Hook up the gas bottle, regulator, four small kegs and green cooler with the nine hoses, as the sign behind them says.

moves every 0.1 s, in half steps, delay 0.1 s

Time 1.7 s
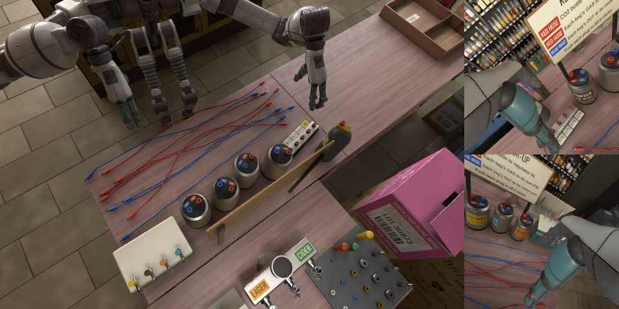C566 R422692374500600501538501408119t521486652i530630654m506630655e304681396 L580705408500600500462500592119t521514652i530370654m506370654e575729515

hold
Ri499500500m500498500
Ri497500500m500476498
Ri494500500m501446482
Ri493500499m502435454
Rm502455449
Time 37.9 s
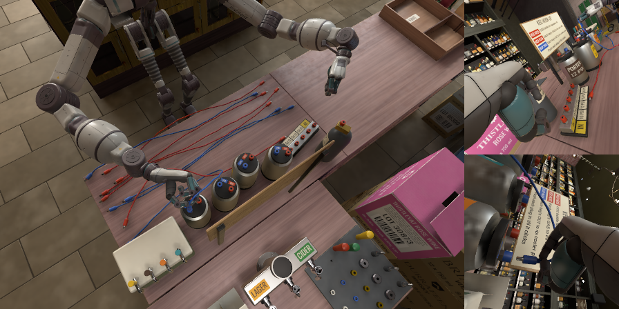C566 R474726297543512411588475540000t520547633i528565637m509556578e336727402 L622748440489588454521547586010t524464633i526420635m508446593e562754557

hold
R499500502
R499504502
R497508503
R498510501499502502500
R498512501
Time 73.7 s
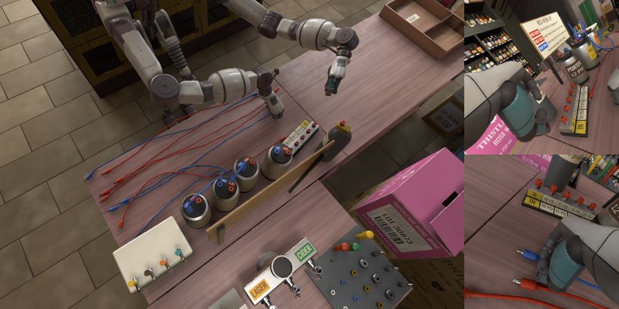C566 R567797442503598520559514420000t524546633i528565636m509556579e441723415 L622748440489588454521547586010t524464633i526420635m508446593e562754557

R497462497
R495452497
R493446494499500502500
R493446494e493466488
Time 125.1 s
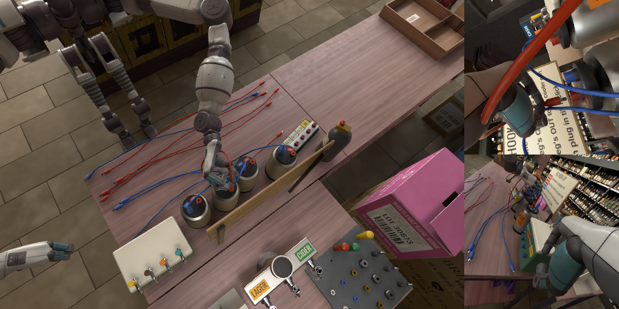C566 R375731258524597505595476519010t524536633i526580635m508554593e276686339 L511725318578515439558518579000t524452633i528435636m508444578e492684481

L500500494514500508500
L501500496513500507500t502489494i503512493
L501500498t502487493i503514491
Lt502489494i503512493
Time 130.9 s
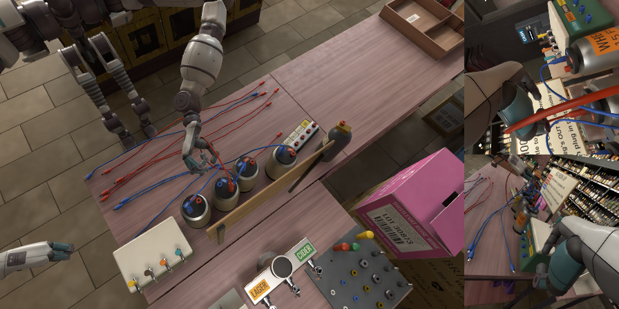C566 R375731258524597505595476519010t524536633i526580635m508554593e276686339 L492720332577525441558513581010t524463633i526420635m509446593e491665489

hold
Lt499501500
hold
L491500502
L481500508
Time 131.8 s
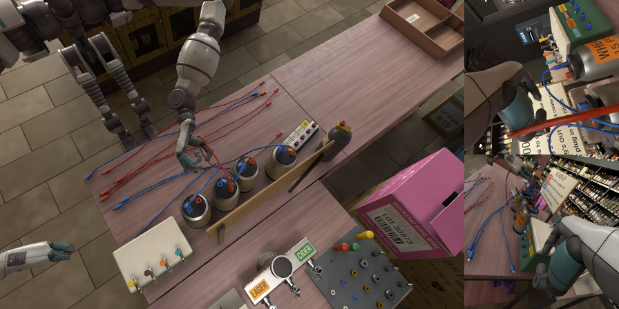C566 R375731258524597505595476519010t524536633i526580635m508554593e276686339 L485720335577525441558513581010t524463633i526420635m509446593e491664490

L412492514501490513500
L414494504501486521500t501500500
L419492493499482527500e475482444
L423492488500478531500e473480439
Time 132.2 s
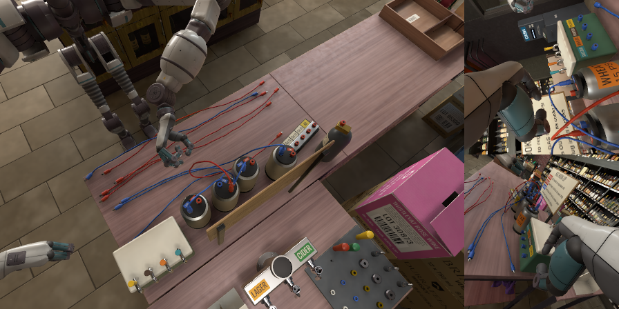C566 R375731258524597505595476519010t524536633i526580635m508554593e276686339 L467719339578532446551518584010t524464633i526420635m509446593e489660485

L423494486500478531500e470486434
L425500487500478531500e471492437
L429510488500478531500e471500437
L431516486500478533500e471508437
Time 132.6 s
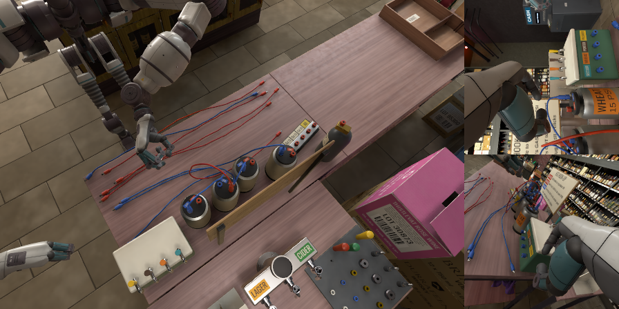C566 R375731258524597505595476519010t524536633i526580635m508554593e276686339 L451719337576550457533528590010t524464633i526420635m509446593e483657472

L431520486500478533500e473514439
L431520486500478533500e471520439
L431524488500478531500e472524441
L431526488498478531500e471526443
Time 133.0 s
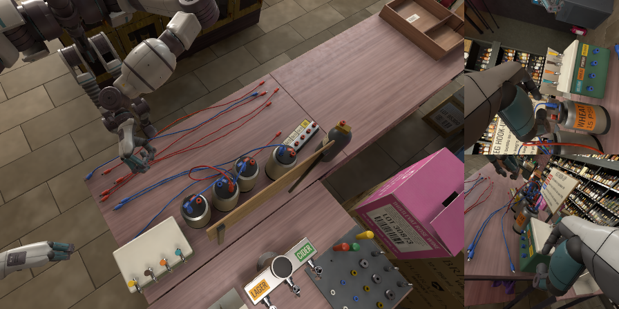C566 R375731258524597505595476519010t524536633i526580635m508554593e276686339 L436723335568567469510533594010t524464633i526420635m509446593e477660459

L433526489498478531500e472526447
L435532489500478533500e474534450
L437532488500478533500e473538452
L439534488500480531500e473540454
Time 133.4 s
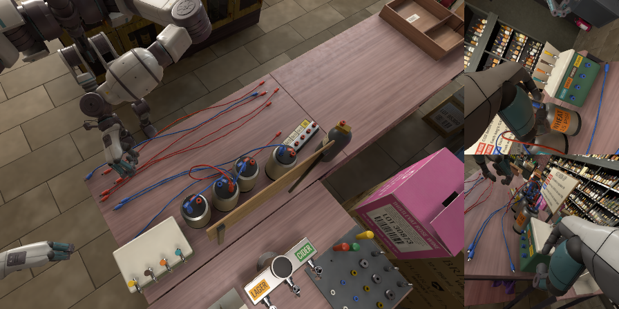C566 R375731258524597505595476519010t524536633i526580635m508554593e276686339 L421730334554581479487533594010t524464633i526420635m509446593e471666448

L439536488500480531500e476544459
L439532488498478532500e473540460
L438538490500478533500
L440538491500478531500
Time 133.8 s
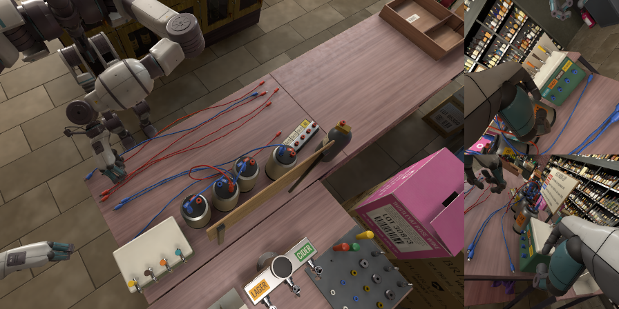C566 R375731258524597505595476519010t524536633i526580635m508554593e276686339 L407737332536592486466527590010t524464633i526420635m509446593e465675439

L442542491500480531500
L444544492498480532500e480552474
L446548492498478532500e479554476
L446548492498478532500e479558478
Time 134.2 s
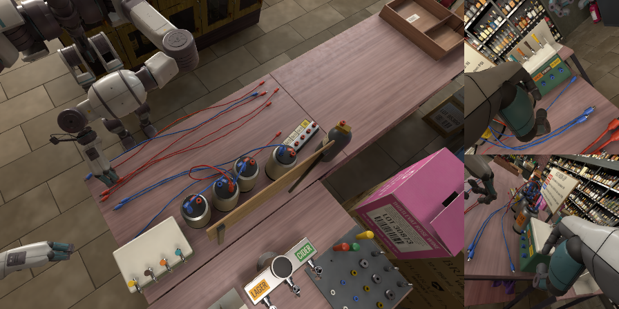C566 R375731258524597505595476519010t524536633i526580635m508554593e276686339 L394746330516598490447517583010t524464633i526420635m509446593e461686432

L450552493499480529500e482560483
L456558493500484525500e481560485
L466568495501488521500e484560490
L480576497500492515500e492554498
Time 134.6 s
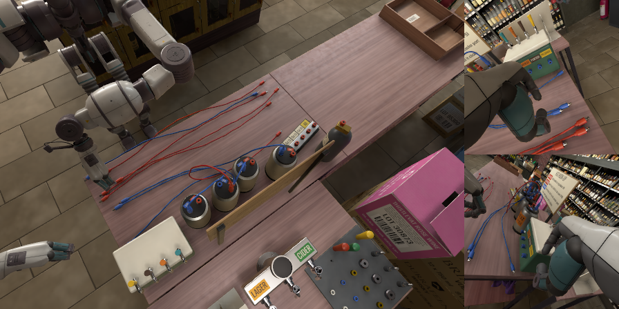C566 R375731258524597505595476519010t524536633i526580635m508554593e276686339 L382757329496600491433504574010t524464633i526420635m509446593e456698428

L490578499e494550500
L496574501499498502500e494544500
L500558500e496532501
L500538500e498520501
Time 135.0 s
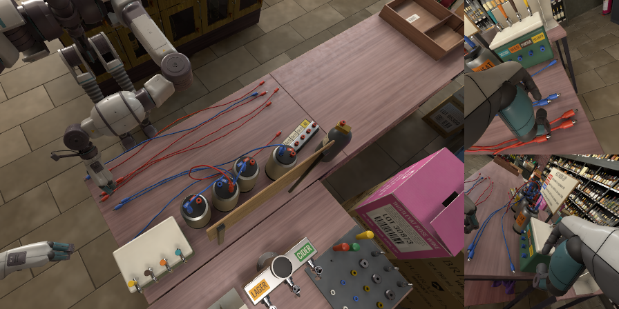C566 R375731258524597505595476519010t524536633i526580635m508554593e276686339 L379774328490599491430499571010t524464633i526420635m509446593e454710428

L500520500
hold
hold
hold
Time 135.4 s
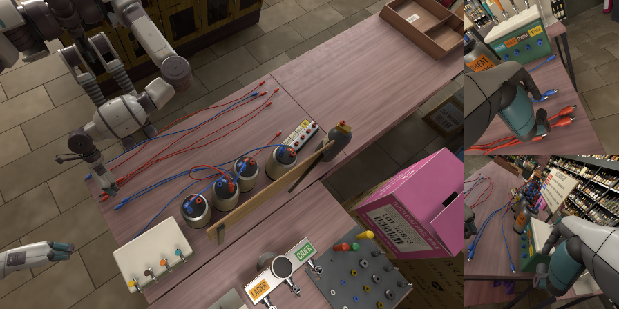C566 R375731258524597505595476519010t524536633i526580635m508554593e276686339 L379778328490599491430499571010t524464633i526420635m509446593e454712428

L497506503497502497500
L495514505493504494500
L489528510490506491500
L486538513487508488500
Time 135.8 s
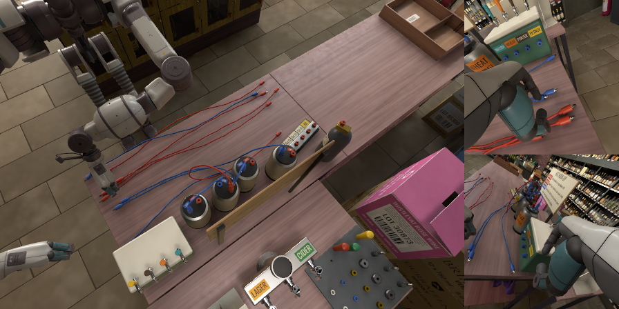C566 R375731258524597505595476519010t524536633i526580635m508554593e276686339 L379780329492599489431502572010t524464633i526420635m509446593e454712428

L483548516485510486500e494520500
L484550514483510485500e492520498
L487546509486508490500e492520498
L492540508493504494500
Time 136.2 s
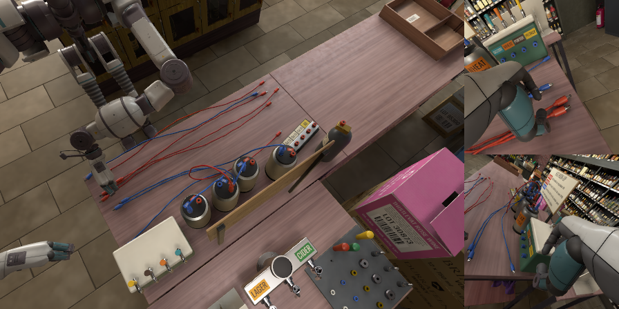C566 R375731258524597505595476519010t524536633i526580635m508554593e276686339 L376788331500598478437517576010t524464633i526420635m509446593e453716428

L497528503497502497500
L499524502
L502514501
L501508498
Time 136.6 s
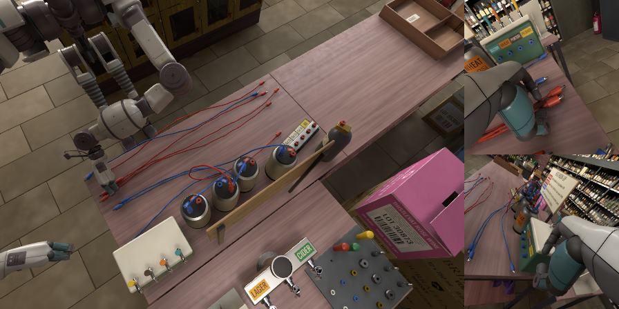C566 R375731258524597505595476519010t524536633i526580635m508554593e276686339 L375796332502597475439521576010t524464633i526420635m509446593e452721428

L500504500
hold
hold
hold
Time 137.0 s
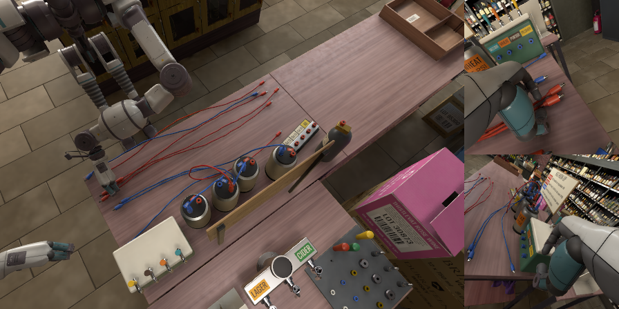C566 R375731258524597505595476519010t524536633i526580635m508554593e276686339 L375796332502597475439521576010t524463633i526420635m509446593e452721428

Lt499499500i500502500
Lt500496500i501505500
hold
Li501505500
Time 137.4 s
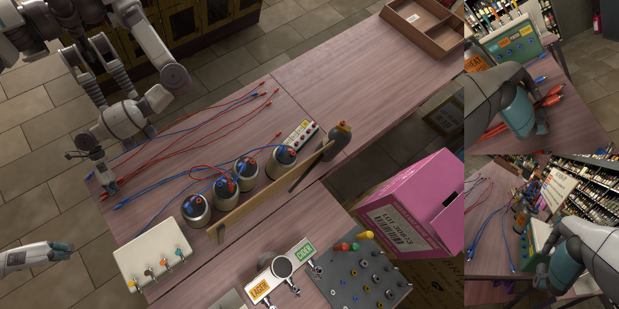C566 R375731258524597505595476519010t524536633i526580635m508554593e276686339 L375796332502597475439521576008t524462633i526422635m509446593e452721428

Lt499498500i500505500
Lt499498500i500505500
Lt500497500i501505500
Lt500496500i500505500
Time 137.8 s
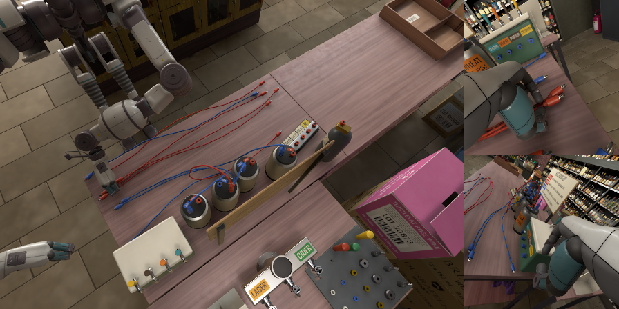C566 R375731258524597505595476519010t524536633i526580635m508554593e276686339 L375796332502597475439521576001t524459633i527428635m509446593e452721428

Lt500496500i500505500
Lt500496500i500505500
Lt500496500i501505499
Lt500495500i500500499
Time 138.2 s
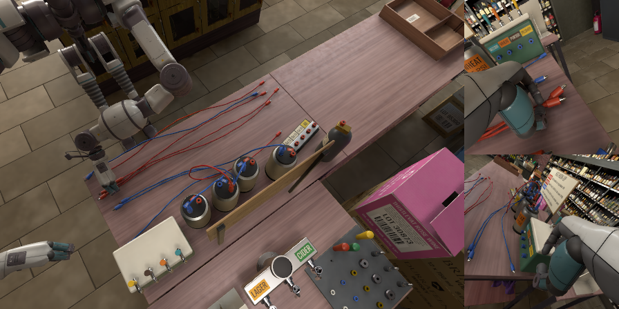C566 R375731258524597505595476519010t524536633i526580635m508554593e276686338 L375796332502597475439521576000t524455633i527433636m509446593e452721428

Lt500498499i500500499
Lt501493496i501508496m500500498
Lt502487493i503515492m500501496
Lt503482489i504520488
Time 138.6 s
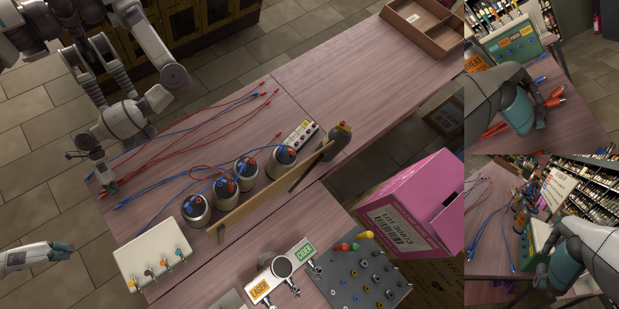C566 R375731258524597505595476519010t524536633i526580635m508554593e276686339 L375796332502597475439521576000t524453633i527432636m509445593e452721428

Lm500500496
L500504500m500500496
Lm500500496
L498506499m500500496
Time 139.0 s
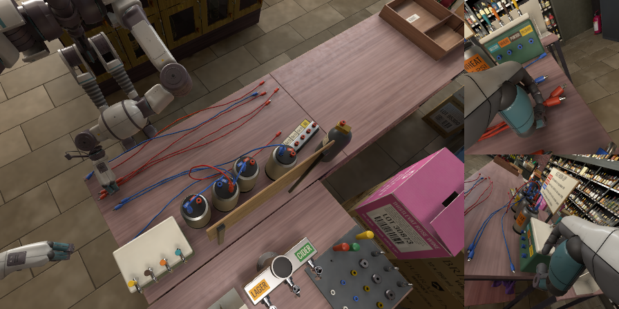C566 R375731258524597505595476519010t524536633i526580635m508554593e276686339 L375796332502597475439521576000t524452633i528434635m509446587e452721429

Lm500500496
L498508499m500500496
L500508500502498501500m500500496
Lm500499497
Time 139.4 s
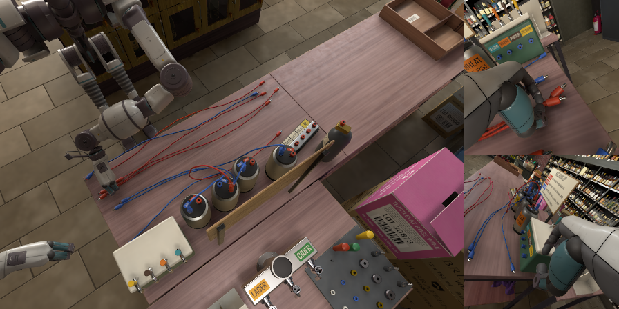C566 R375731258524597505595476519010t524536633i526580635m508554593e276686339 L375796332502597475439521576000t525452632i528434635m509446581e452721428

hold
L498502499m500499499
L498496499e499490498
L500484500e501482496
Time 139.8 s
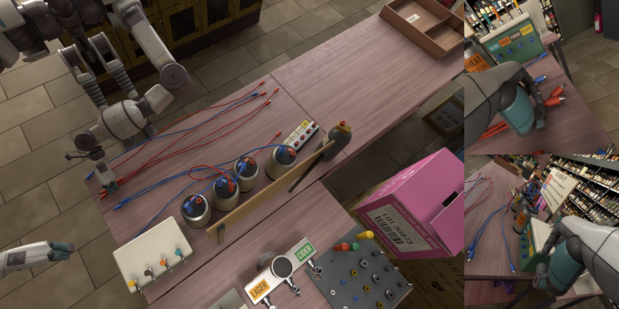C566 R375731258524597505595476519010t524536633i526580635m508554593e276686339 L375796332502597475438521576000t524452633i528434635m509445579e451721428

L502468501
L503456503
L505444503e514468504
L507444506e514466504
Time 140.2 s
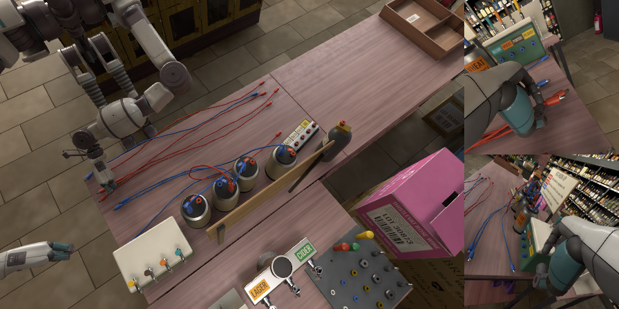C566 R375731258524597505595476519010t524536633i526580635m508554593e276686339 L375790332502597475438521576000t525452633i528434635m509445579e453718428

L507448506e514468504
L505464503e510478503
L503476503
L502488501
